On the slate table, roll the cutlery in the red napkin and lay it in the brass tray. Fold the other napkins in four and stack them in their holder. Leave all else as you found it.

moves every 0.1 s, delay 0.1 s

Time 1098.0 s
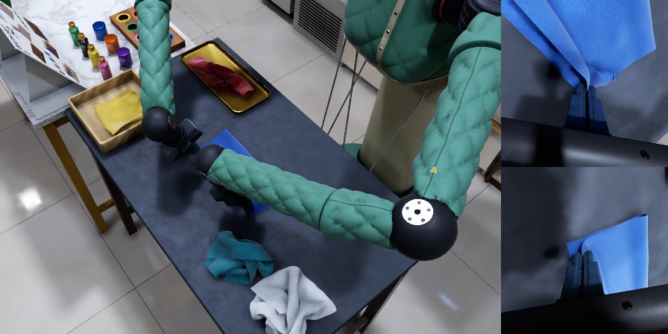C554 R463774460538588528571453553002e443677562 L501773410541591495590459485002e579679348

R499498501500499500510 L500497500500500501510
R499496501500499500525 L500496500500500501525
R499494500 L499493499
R499491500500500500517 L498491499500500500519
R498487499497499502500 L497487500500497503500
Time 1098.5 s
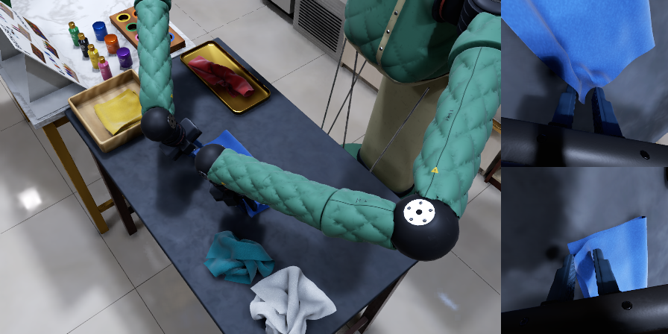C554 R463772459537588529570453554030e443676562 L501772410540592495590460485029e579678348

R497483499494497505500 L497484501500494506500
R497482500492494507500 L497483503501490509500
R498483500490492508500e498488507 L497485504501487511500e513497494
R497486501491491507500e499491506 L497486506500485511500
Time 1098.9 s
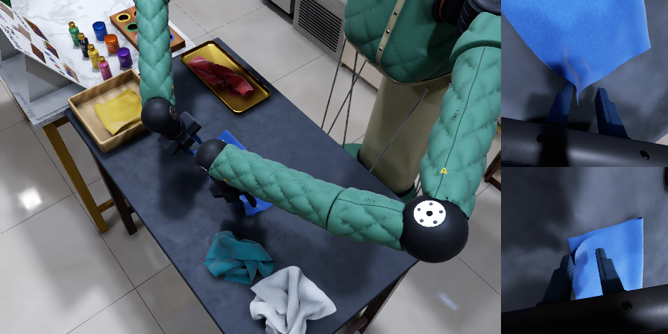C554 R461766459529593522570463562030e442670567 L499766410531595500595469495029e585676344

R496486501492490506500e499491508 L497485507498484509503
R496486502492488504500 L496485510498483507500
R496486503492487503503 L496485511498482506500
R496486504493487503500 L497484513498482506500
